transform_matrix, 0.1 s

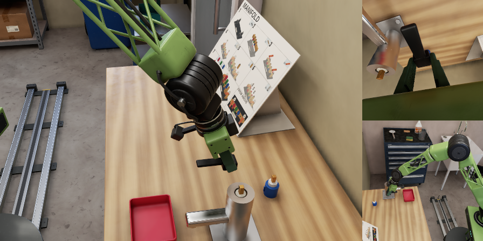R 933 -46 1016, 36 11 -93, -30 95 0, 33. Camera 908 -646 1616, -11 77 -63, 99 15 0
matrix: -0.886 -0.297 0.355 0.933 -0.277 0.955 0.108 -0.046 -0.371 -0.003 -0.929 1.016; gripper: 0.033

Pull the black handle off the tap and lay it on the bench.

matrix: -0.887 -0.298 0.353 0.924 -0.277 0.954 0.110 -0.017 -0.370 0.000 -0.929 0.974; gripper: 0.000
